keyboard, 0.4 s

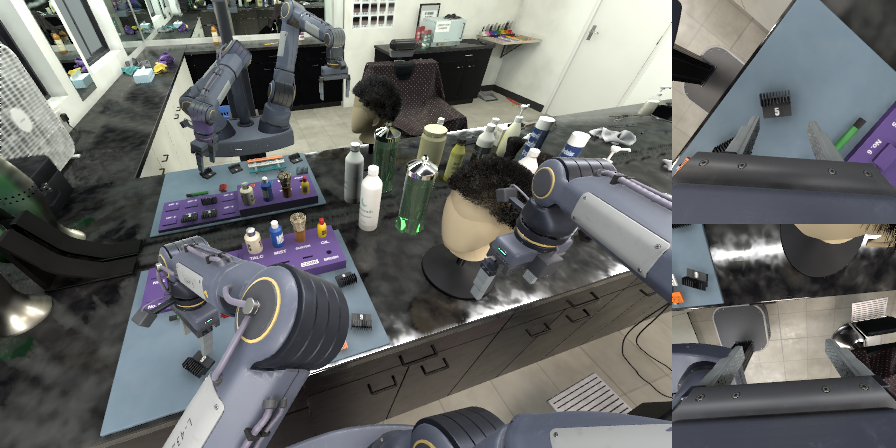R 315 439 315, 0 100 0, 96 0 29, 110. L -304 602 288, -16 97 -20, -78 0 63, 64. Base. Camera 682, 0 67 74, 100 0 0

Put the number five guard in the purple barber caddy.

L> d2 f17 s14 q9
